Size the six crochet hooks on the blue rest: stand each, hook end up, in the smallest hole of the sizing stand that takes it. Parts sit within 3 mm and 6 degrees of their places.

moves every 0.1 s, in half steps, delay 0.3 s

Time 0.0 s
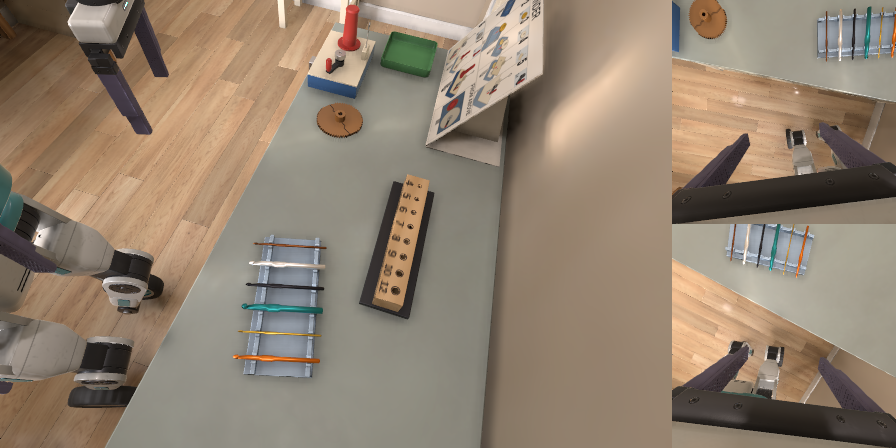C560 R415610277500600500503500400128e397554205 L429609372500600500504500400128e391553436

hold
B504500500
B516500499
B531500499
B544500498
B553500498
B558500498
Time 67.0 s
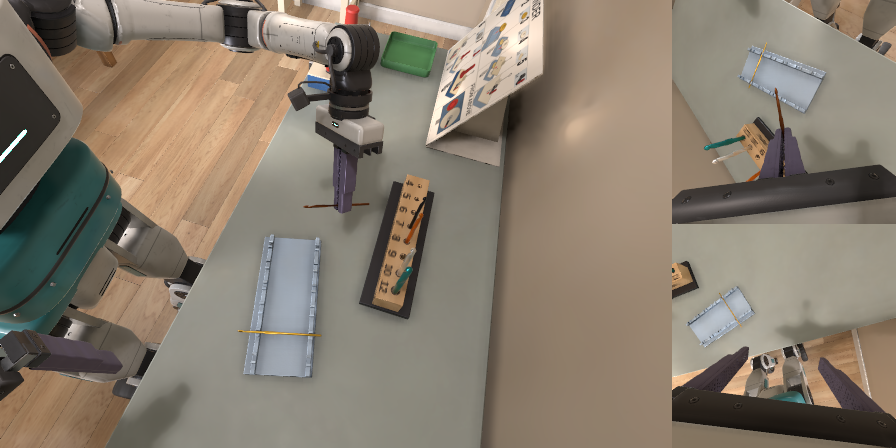C560 R434607253506599508433510427128e392559185 L513637338501588453446540574004e461602418

L536494514476476515500
L536494514476476515500
L534496513476476515500
L534496513477476513500
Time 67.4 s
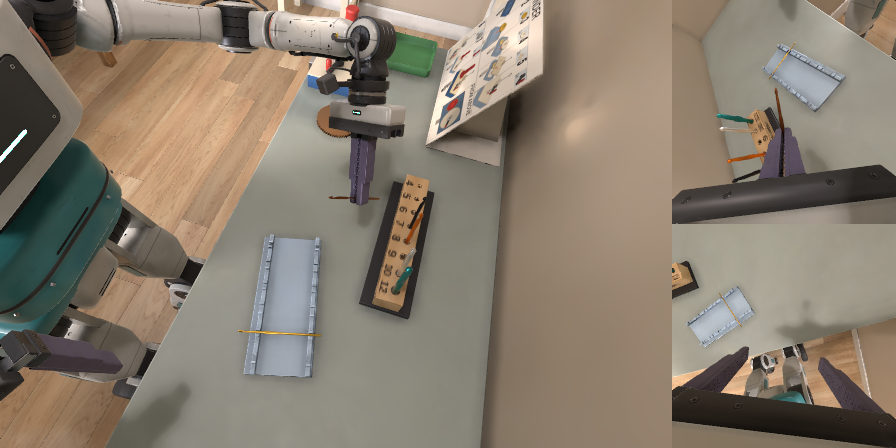C560 R434607253506599508433510427128e392559185 L521635341500579439428543555004e459604419

L536494514477476513500
L536494514476476515500
L536494512476476515500
L536496512476474515500
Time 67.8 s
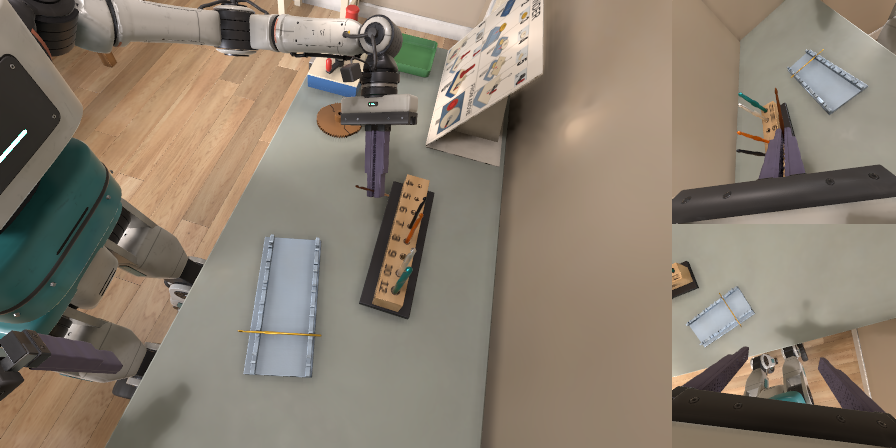C560 R434607253506599508433510427128e392559185 L528634344504567426415542533004e457606420

L536496514476474515500
L535494516476476515500
L536494514476476515500
L536494514476476515500
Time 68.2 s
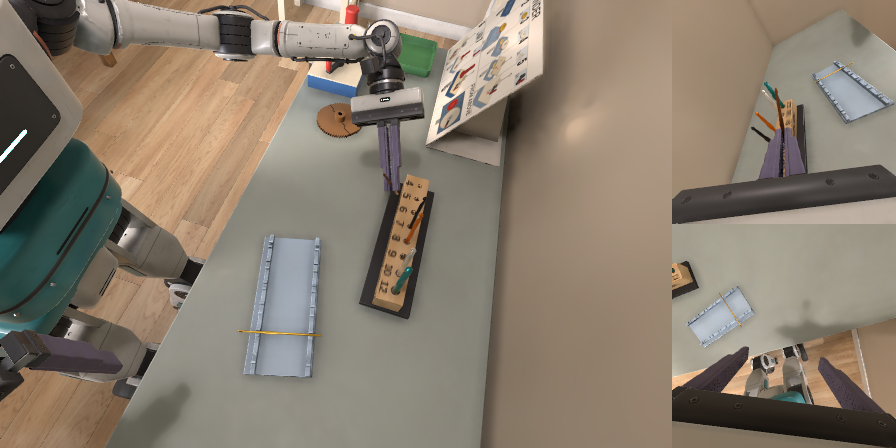C560 R434607253506599508433510427128e392559185 L536633346512554416406534509004e456609419

L536494514476476515500
L536494514478476516500
L536494514478476516500
L535498516478476516500
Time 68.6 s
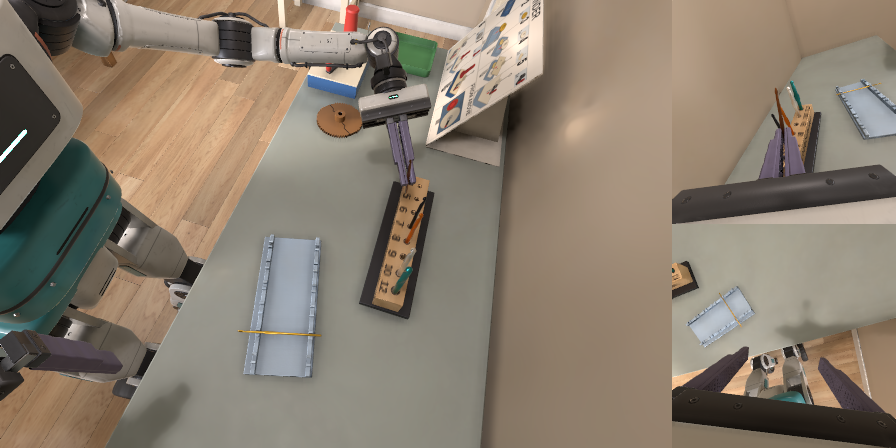C560 R434607253506599508433510427128e392559185 L544632349521540411403522487004e456611418

L532500515479478514500
L523506509484484509500
L513516505491490504500
L506520501
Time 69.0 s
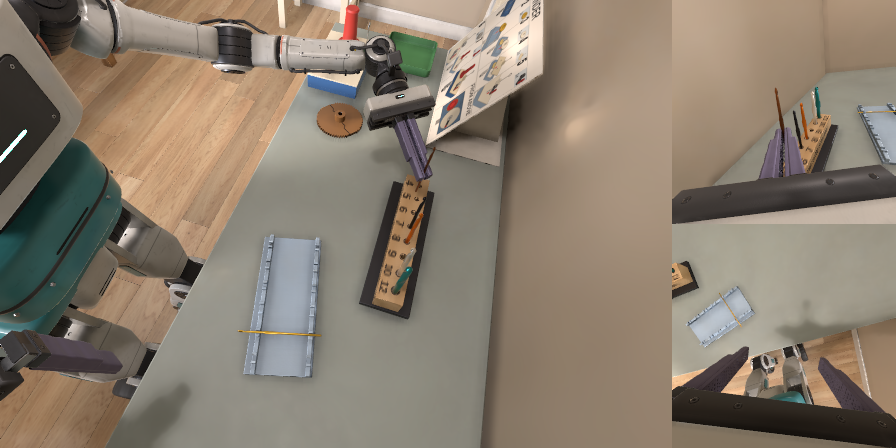C560 R434607253506599508433510427128e392559185 L552631353533528410406506467004e455614417

L502522500
L500518500500500502500
L500510500
hold
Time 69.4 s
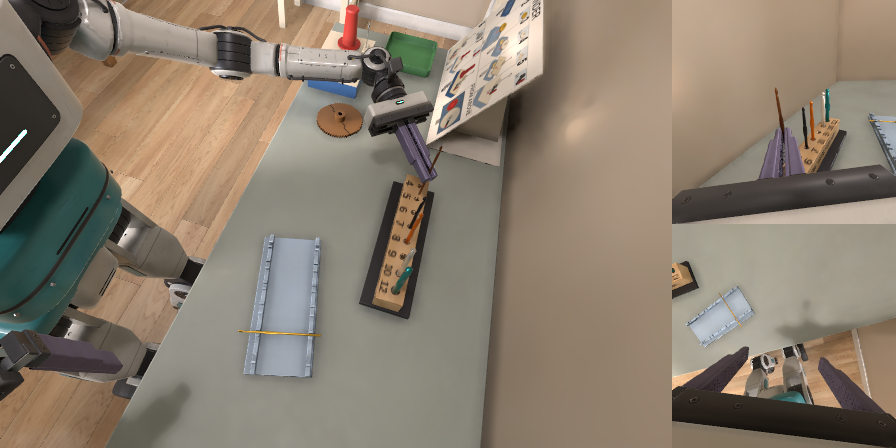C560 R434607253506599508433510427128e392559185 L555634353538524411408501461004e454616416

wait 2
L500504502
L500508502
L498512500
L498512500
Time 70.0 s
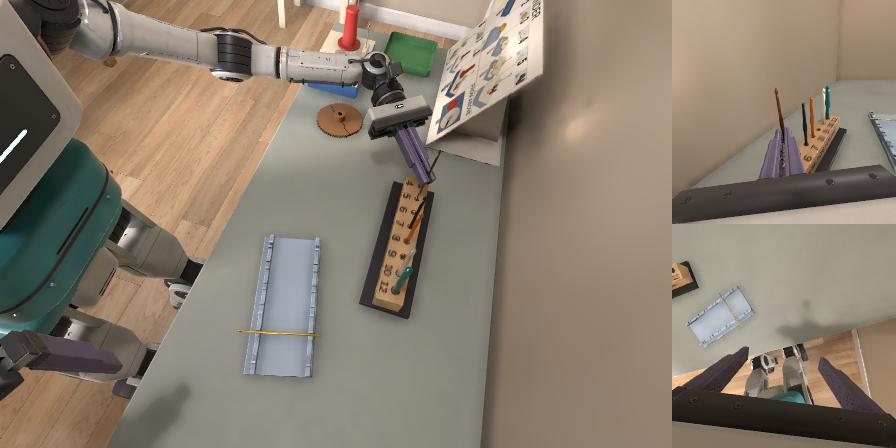C560 R434607253506599508433510427128e392559185 L555636353538524411408500461004e454617415

L500510500
L500508500
L500506500
L500502500
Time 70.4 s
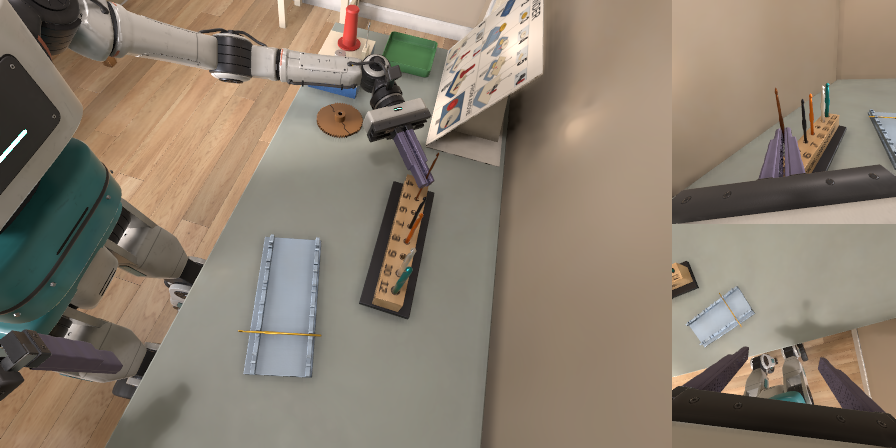C560 R434607253506599508433510427128e392559185 L554638354538524411408500461004e454618414

hold
hold
L500514500
L500526500
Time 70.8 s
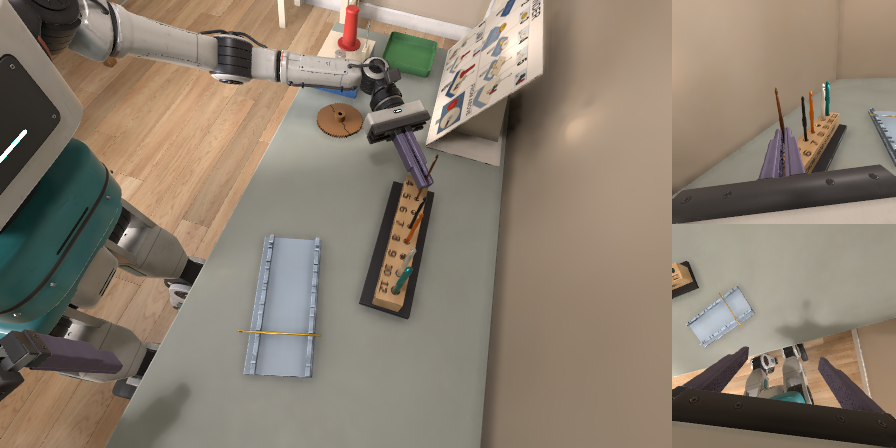C560 R434607253506599508433510427128e392559185 L555639354538524411408500461004e454618414

L500534500
L500534500
L500526500
L500516500502500500510
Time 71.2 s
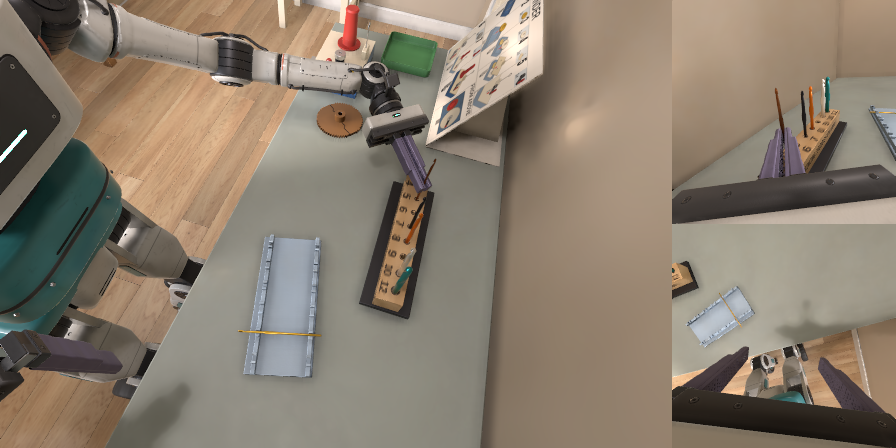C560 R434607253506599508433510427128e392559185 L555643354538524410408500461004e454618413

L500508500
hold
hold
hold
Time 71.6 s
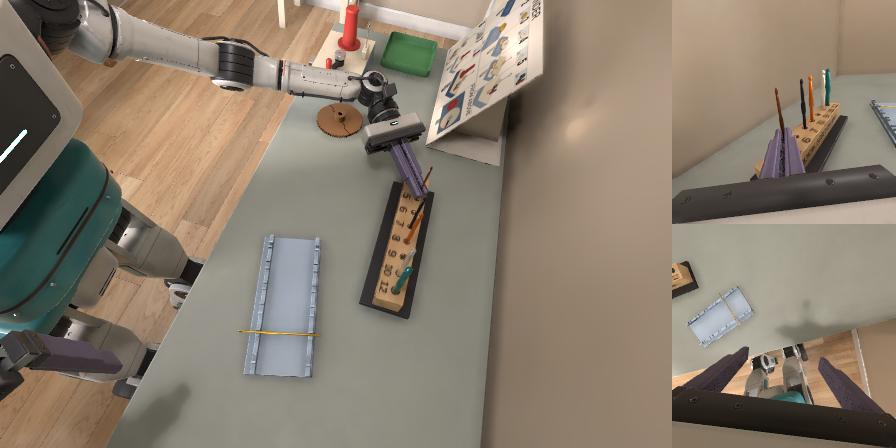C560 R434607253506599508433510427128e392559185 L555648354538524411408500461006e455619411

hold
L496496511
L489490524
L480484535500502498500
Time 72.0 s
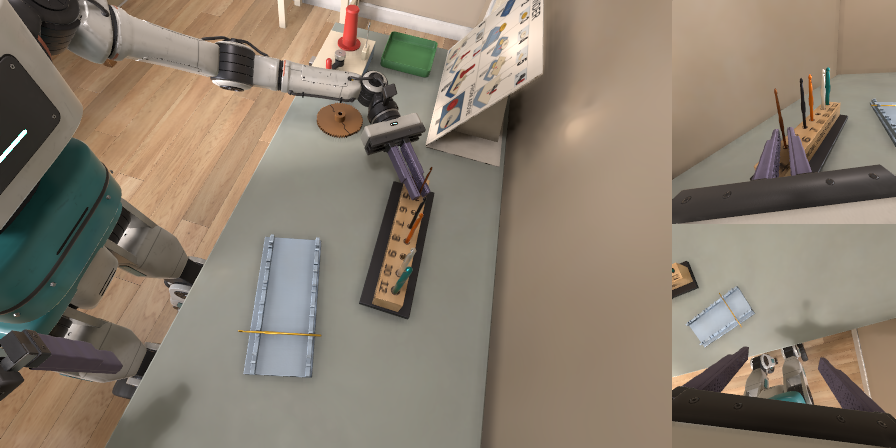C560 R434607253506599508433510427128e392559185 L555648354538525411408500461014e455619411

L474482537503504497500
L470484518509510494500
L469484493514516491500
L467486472519520488500
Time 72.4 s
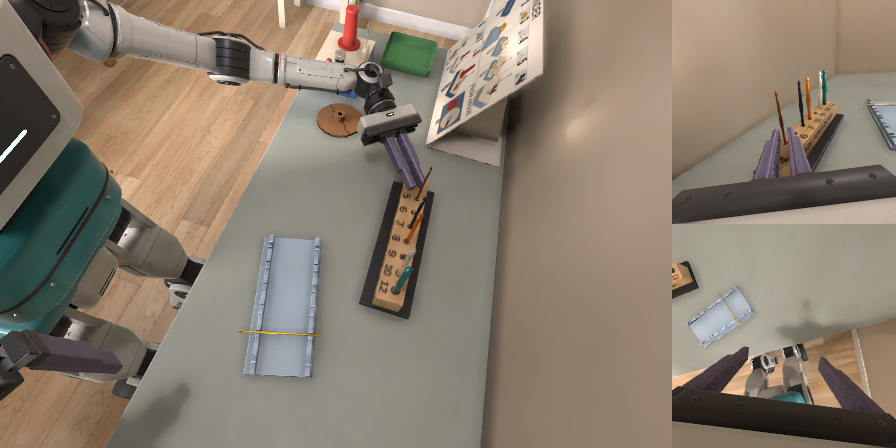C560 R434607253506599508433510427128e392559185 L552646359537525411408501462014e453619414

L465488462524524485500
L465490456524526485500
L465490454524526485500e509492498
L467490454524524485500
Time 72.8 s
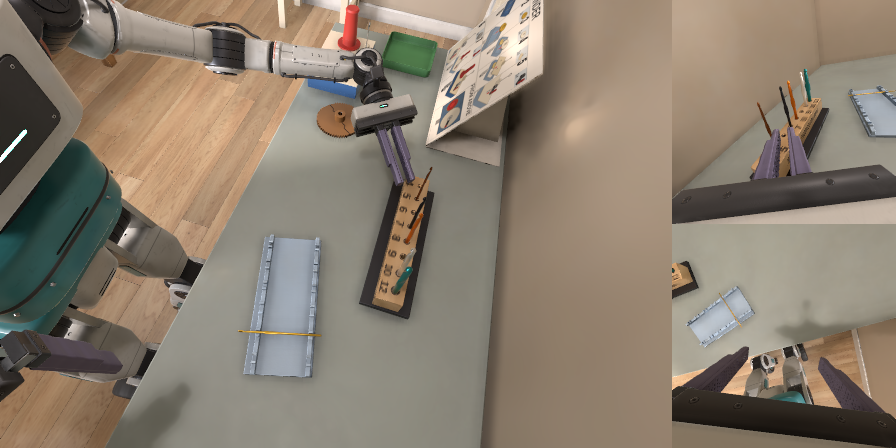C560 R434607253506599508433510427128e392559185 L545642357529533410404513474014e450617420

L467490454524524485500
L466488456524526483500
L465490456524526483500
L465490456524526485500
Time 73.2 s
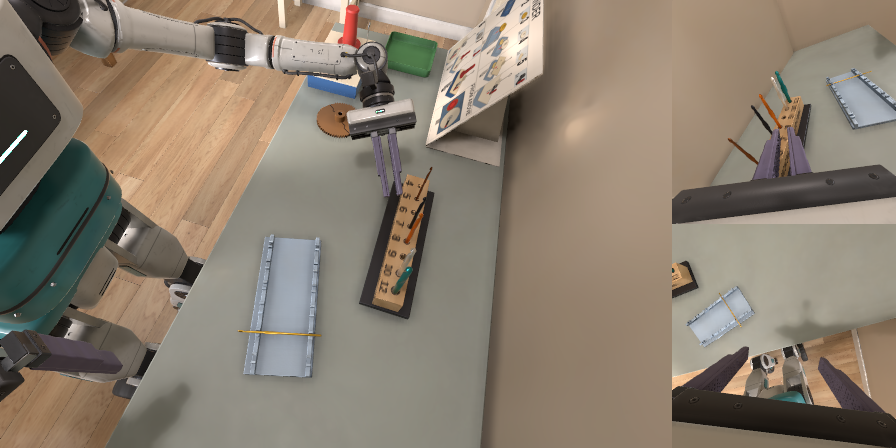C560 R434607253506599508433510427128e392559185 L537640347517547413404527496014e452615420

L465490456524524485500
L465492456524524485500
L466496456524524485507
L467500454524526485500
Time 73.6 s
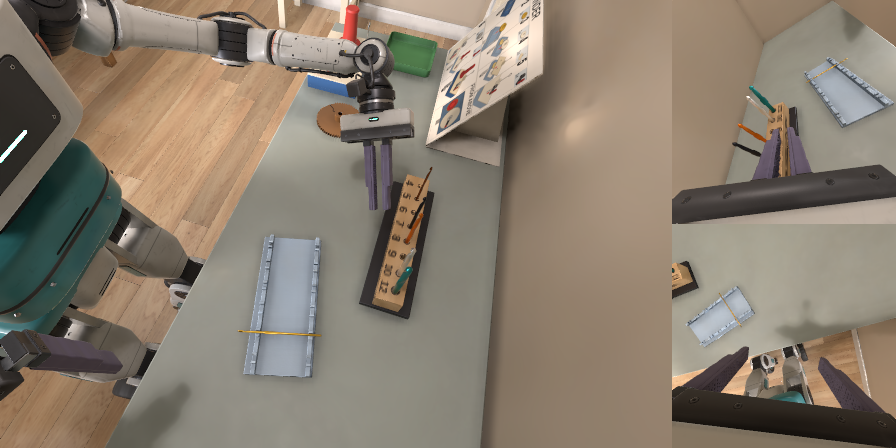C560 R434607253506599508433510427128e392559185 L529638337507560421410538520014e455611419

L467506454524526485500
L466512456524524485500
L464514458524524485500
L464514458524526485500
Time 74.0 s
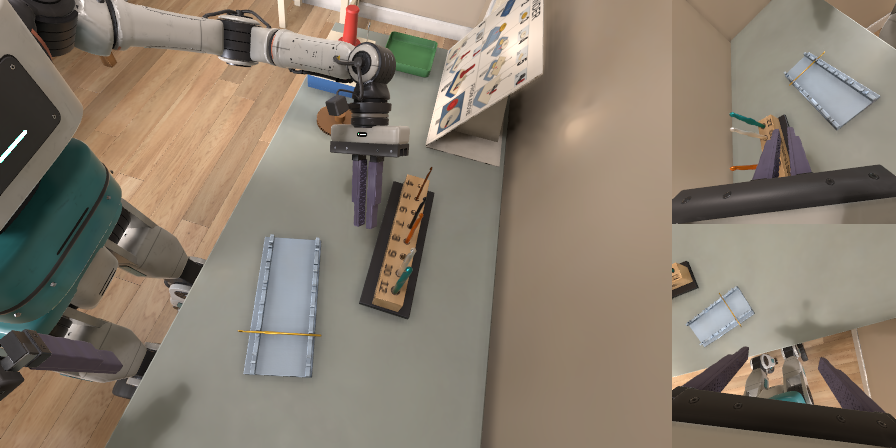C560 R434607253506599508433510427128e392559185 L521638328502573432421543544014e459608415

L466514456524526485500
L466514456524524485500
L466514458524524483500
L466514456522524482500
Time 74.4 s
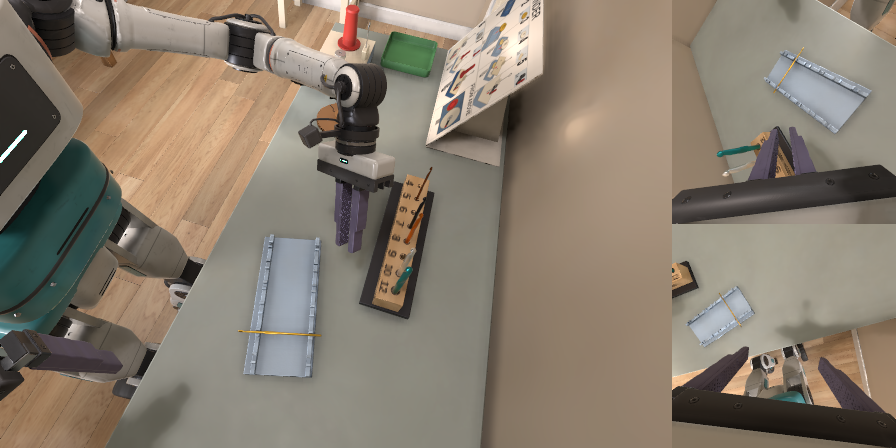C560 R434607253506599508433510427128e392559185 L514641318500584446437542565021e464606409

L466514456524524485500
L466516456524524485500
L466514456524524485500
L466514458524524485500
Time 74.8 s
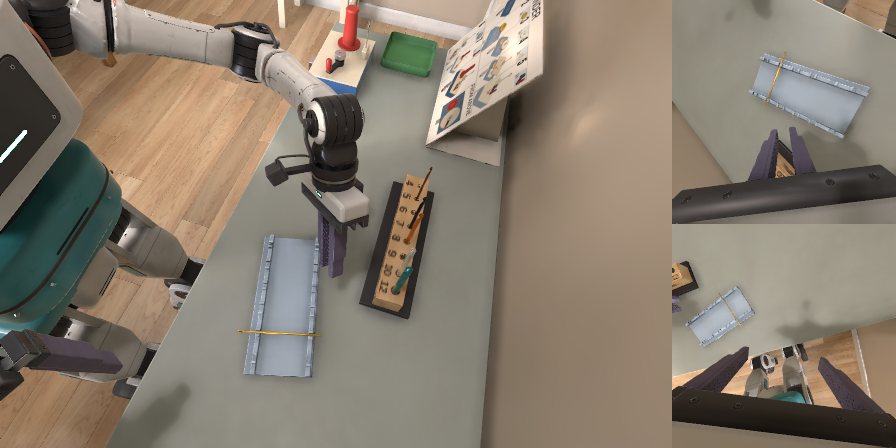C560 R434607253506599508433510427128e392559185 L506644309503592462456536582021e469604400

L466514458524524485500
L466514456524526485500
L468514456524526483500
L468514458524524485500
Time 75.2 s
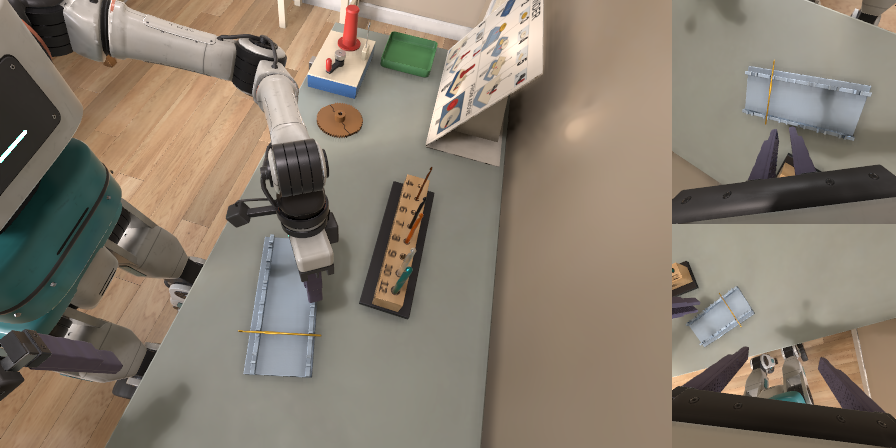C560 R434607253506599508433510427128e392559185 L499647300509597478476524594021e473601386

L470514461521522486500
L474518468517518487500
L483522476512512490500
L491520486505506495500
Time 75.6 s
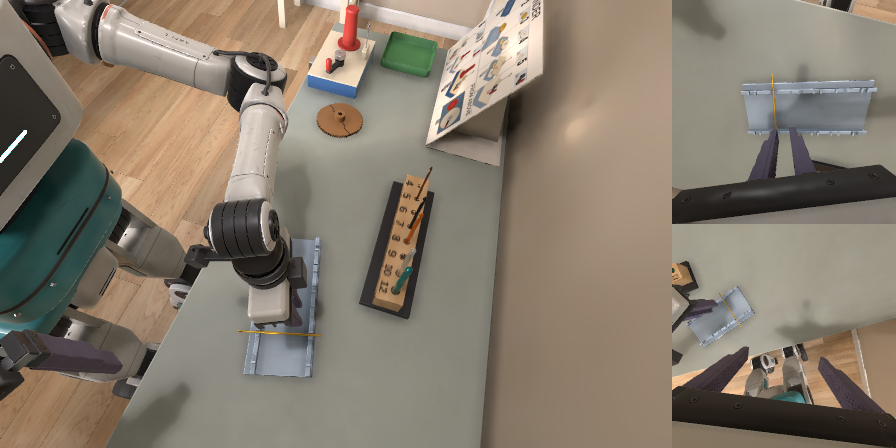C560 R434607253506599508433510427128e392559185 L491650290518598493496508600021e474598371

L495514495
L500506500500502500500
hold
L500500500
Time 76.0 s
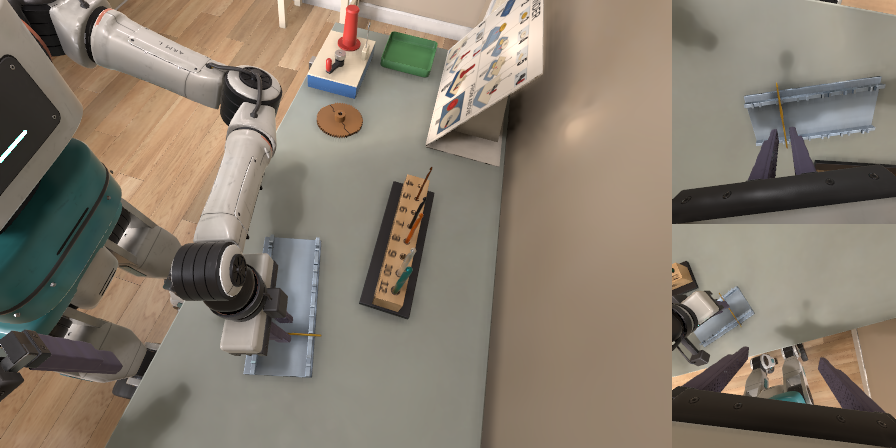C560 R434607253506599508433510427128e392559185 L488654286524597499504500600021e473597361

hold
hold
L500520500
L500538500
L500542500
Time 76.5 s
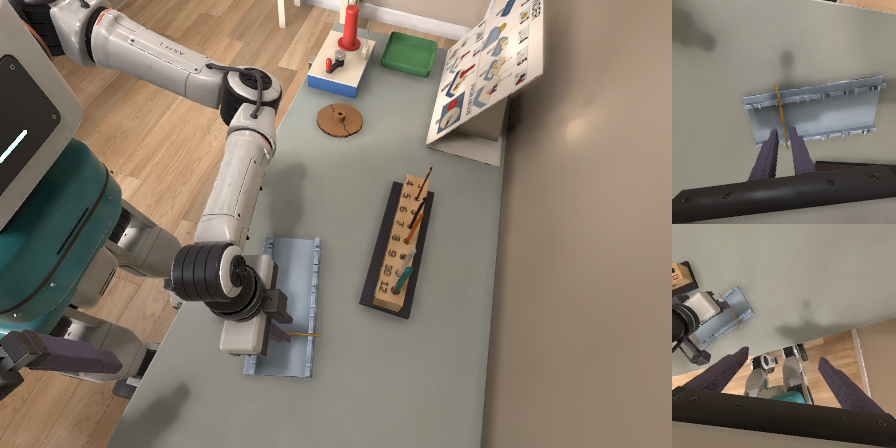C560 R434607253506599508433510427128e392559185 L488655286524597499505500600021e473597361

L500532500
L500520500
L500512500
hold
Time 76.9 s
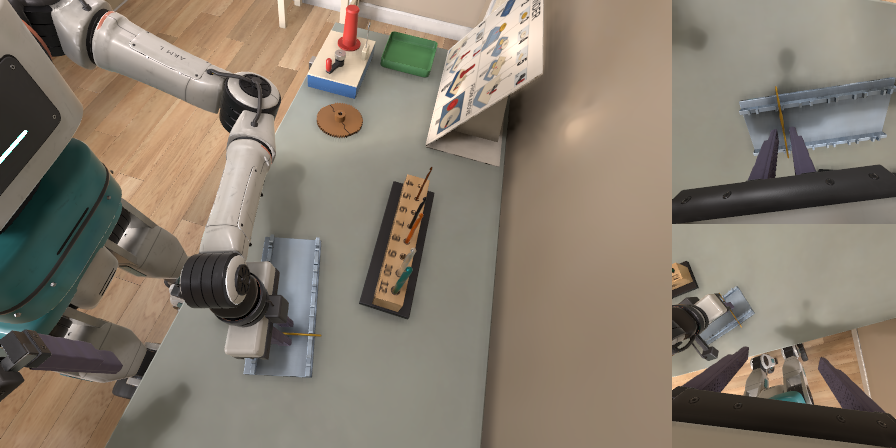C560 R434607253506599508433510427128e392559185 L488662286524597499505500600021e472600362

hold
L500500500500500500479
hold
hold
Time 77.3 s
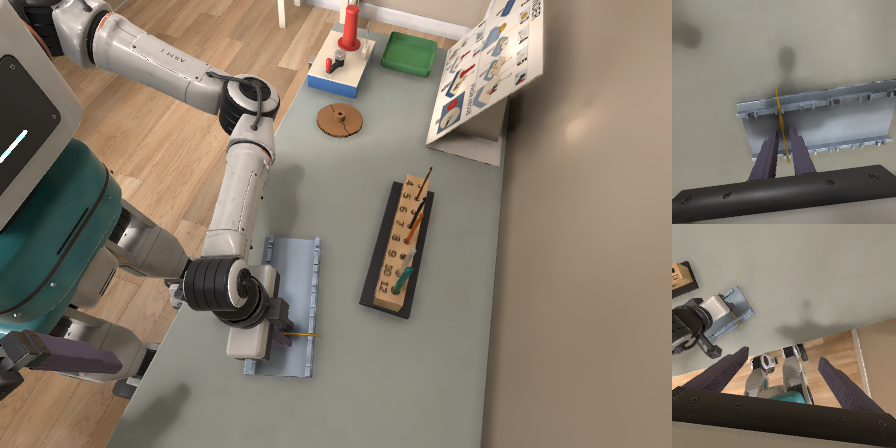C560 R434607253506599508433510427128e392559185 L488664286524597499505500600021e472602362

hold
hold
hold
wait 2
L500486500
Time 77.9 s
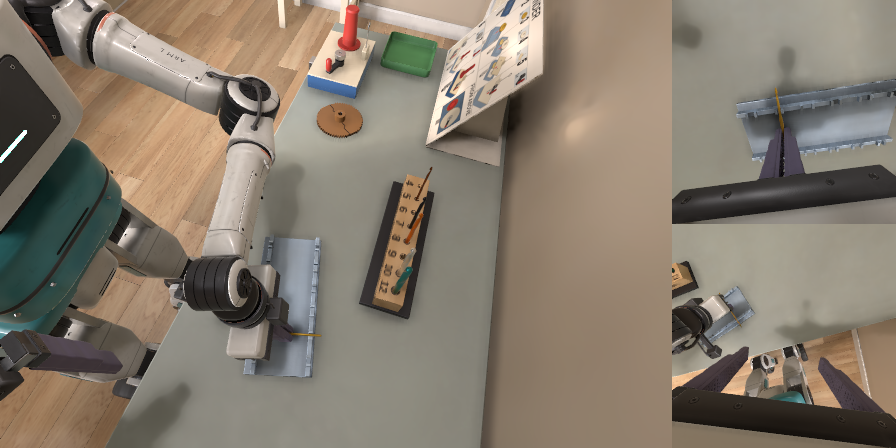C560 R434607253506599508433510427128e392559185 L488664286524597499505500600003e472602362

L502472502498498502500
L506454509495494503500
L515440517491490506500
L525432526485484511500
L531432535481478514500
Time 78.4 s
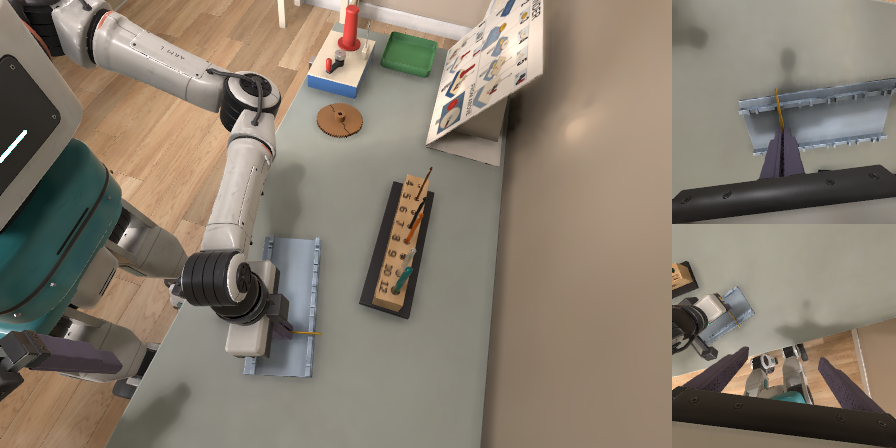C560 R434607253506599508433510427128e392559185 L488660286524597498504501600003e472601362

L534430540476476515500
L536430541476476515500
L536430541476476515500
L536430541476476515500
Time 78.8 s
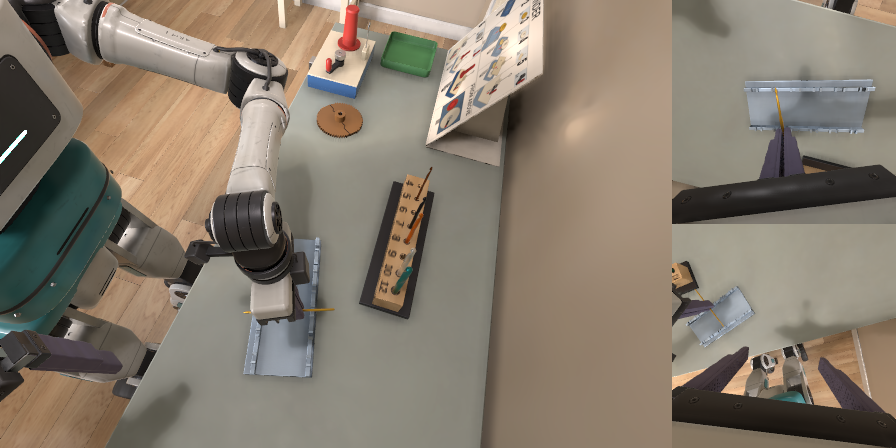C560 R434607253506599508433510427128e392559185 L494645293516598489490513599003e475596371

L538430541476476515500
L538432541476476515500e495494544
L536436541476474515500e494496538
L536444542476474515500
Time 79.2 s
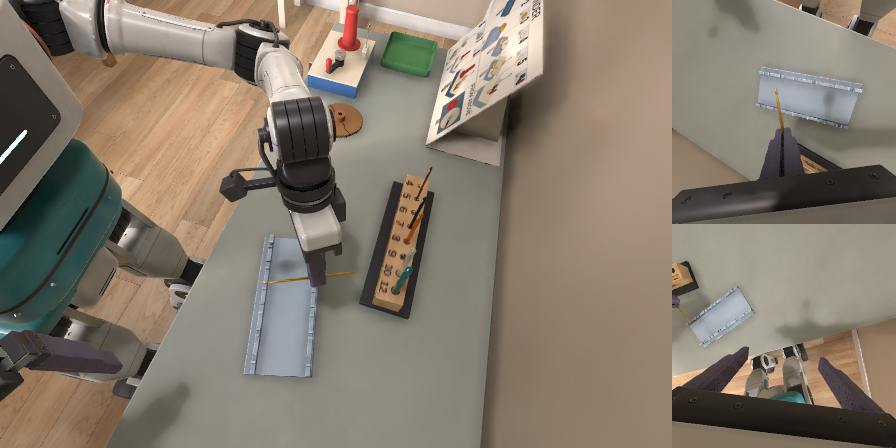C560 R434607253506599508433510427128e392559185 L502630302508596473470529591003e475594385

L538462543476476515500
L538482543476476515500
L538496541476476515500
L536504542476476515500
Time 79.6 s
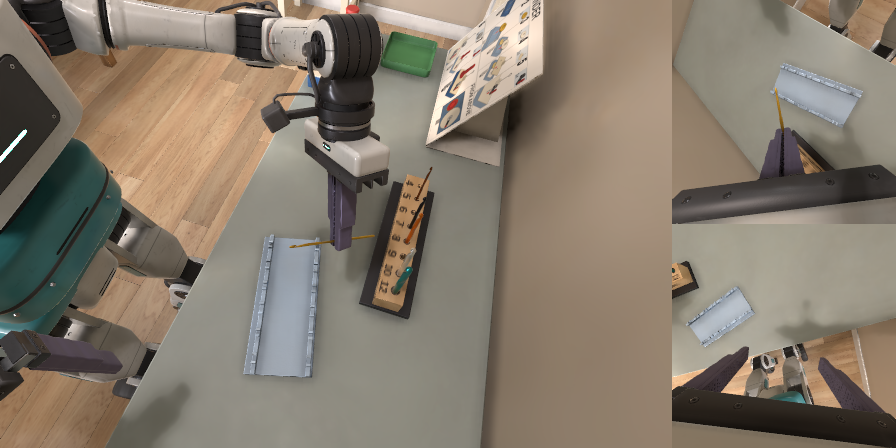C560 R434607253506599508433510427128e392559185 L510616311504590457449539577003e474592395

L536506542477474513500
L538506541477474513500
L538506541476476515500
L538506543476476515500
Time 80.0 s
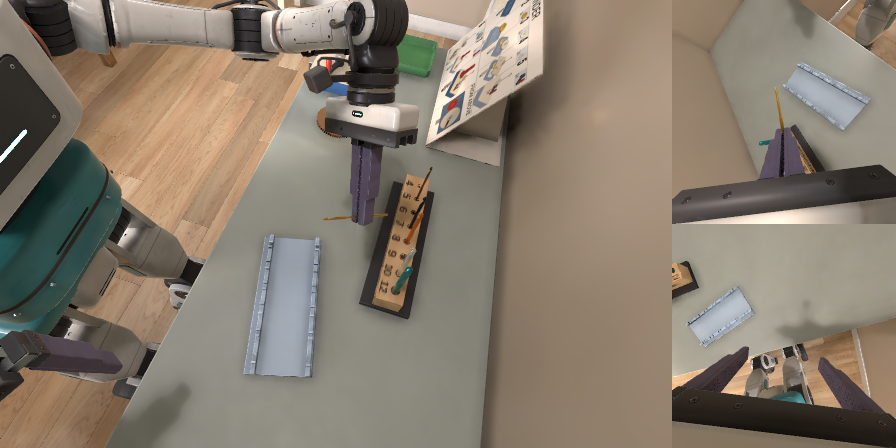C560 R434607253506599508433510427128e392559185 L519616320502581442432544558003e470596404

L538506543476474515500
L536506542476474515500
L536506542477476513500
L538504543475476513500
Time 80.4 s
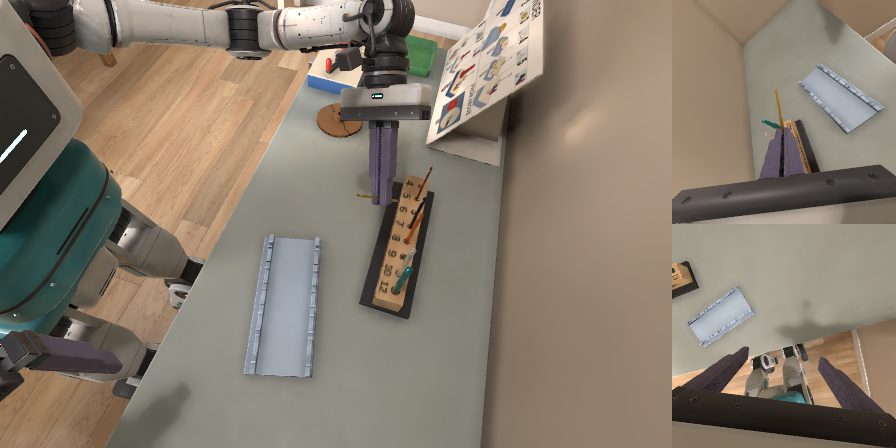C560 R434607253506599508433510427128e392559185 L527617329506570429417543536003e465601411

L538504543474474515500
L538506543476474515500
L538506543476476515500
L538506541476476515500
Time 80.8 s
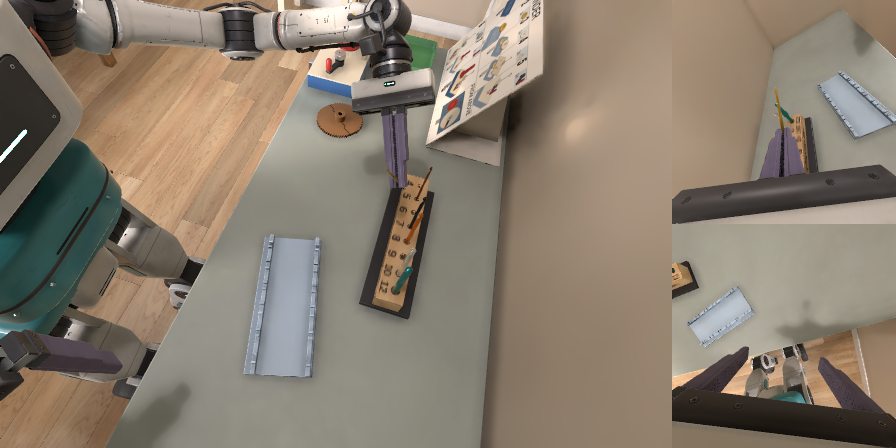C560 R434607253506599508433510427128e392559185 L535618338513557419408538511003e460605416

L538506541476476515500
L538504543477474513500
L538506543477474513500
L538506543476476515500
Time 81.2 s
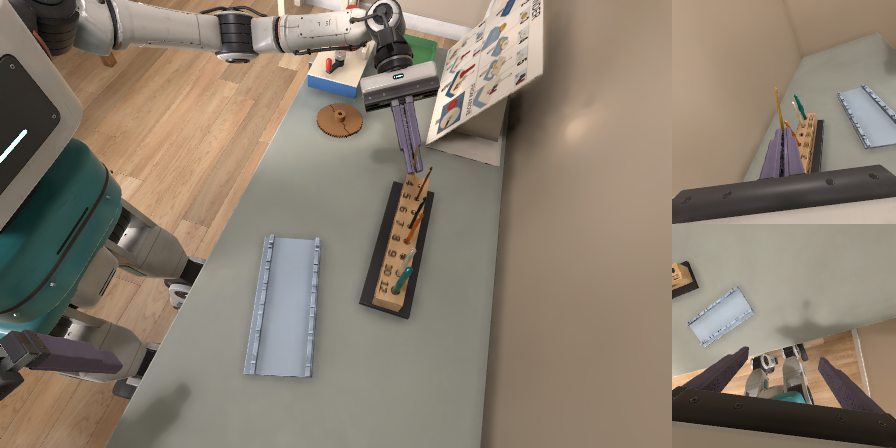C560 R434607253506599508433510427128e392559185 L544619347523543413404526488003e457608418

L538506543476476515500
L533510538479478514500
L525514528484484509500
L517518518491490506500
